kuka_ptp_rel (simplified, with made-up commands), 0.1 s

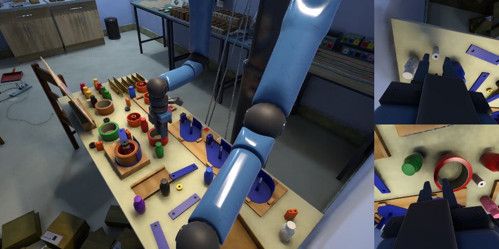R joints -21 -7 108 0 -101 21, 371 -104 72, 0 0 -100, 0 -100 0, 26. L joints 18 33 54 0 -87 -18, 597 384 73, 0 0 -100, 0 -100 0, 32. Torso joints 780. Base. Camera 698 482 694, -47 -59 -66, -78 62 0

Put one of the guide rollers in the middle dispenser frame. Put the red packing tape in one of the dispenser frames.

R: PTP_REL {A1 0.04, A2 -0.09, A3 -0.90, A4 0.01, A5 1.00, A6 -0.03}
L: PTP_REL {A1 0.00, A2 0.11, A3 -1.15, A4 -0.01, A5 1.05, A6 0.00}
